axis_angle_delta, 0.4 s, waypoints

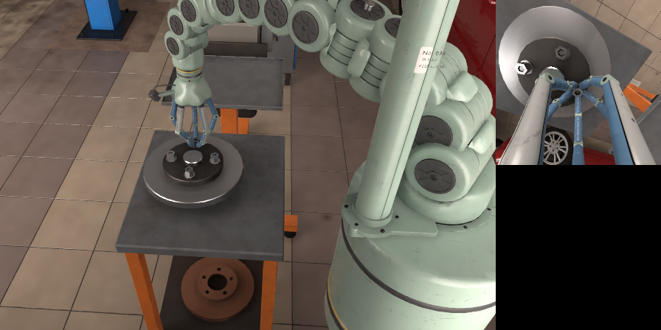R 407 471 101, 0 1 -100, 87 -49 -1, 15, tips 0 -14 191, 12 -4 191, 7 10 191, -9 12 190, -14 -5 191. Camera -503 277 870, 73 4 -68, 7 -100 0

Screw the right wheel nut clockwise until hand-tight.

position: -0.1 -0.2 0.1; rotation: 0.00 0.00 -1.00 39.8; gripper: 0.0; thumb: 0.0 2.0 -0.9; index: -2.4 0.9 -1.2; middle: -1.8 -2.3 -1.3; ring: 1.6 -2.1 -1.2; little: 2.6 1.0 -1.2
